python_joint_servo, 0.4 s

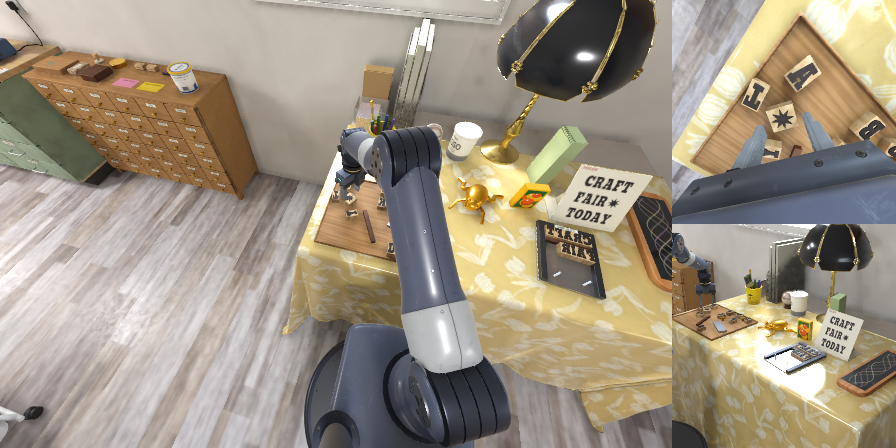R joints -27 67 50 0 62 -30, 604 281 59, 1 1 -100, 84 -54 1, 54. Torso joints 498. Base. Camera 10 173 751, 54 15 -83, 26 -96 0
arm.servo_j([-0.476, 1.166, 0.880, 0.001, 1.082, -0.530])
arm.gripper.move(0.054)
torso.move(0.498)
base.move(0.000, 0.000, 0.000)

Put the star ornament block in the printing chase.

arm.servo_j([-0.476, 1.199, 0.880, 0.001, 1.049, -0.530])
